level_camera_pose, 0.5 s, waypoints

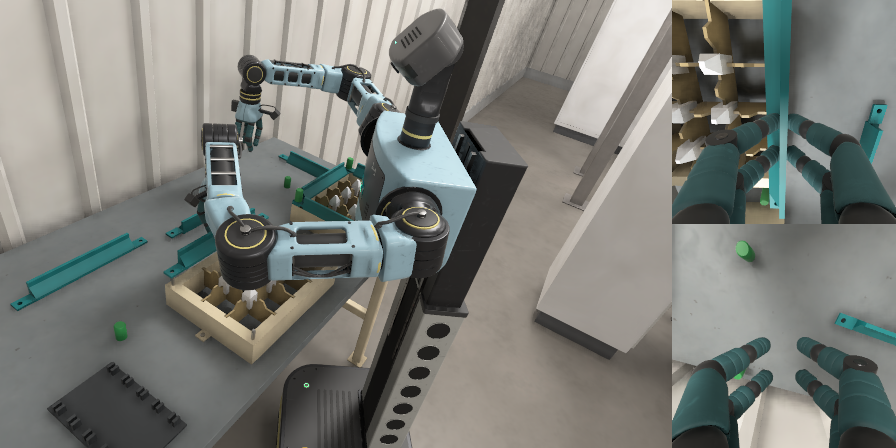R -166 609 1218, 0 100 0, -22 0 -97, 24, tips 19 -20 131, 19 20 131, -19 19 131, -19 -19 131. L -163 630 812, 2 100 -1, -85 2 53, 1, tips 19 9 130, 19 -9 131, -19 -9 131, -19 8 131. Base. Camera 760, 10 57 81, 99 -17 0
R458652554500600500478500403024t500500500i500500500m500500500r500500500 L459657453502600499415502553001t500500500i500500500m500500500r500500500 B500500500

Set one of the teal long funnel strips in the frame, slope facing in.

Rm500501500r500499500 L459665453502600499415502553000t500489495i500518491m500519490r500481490
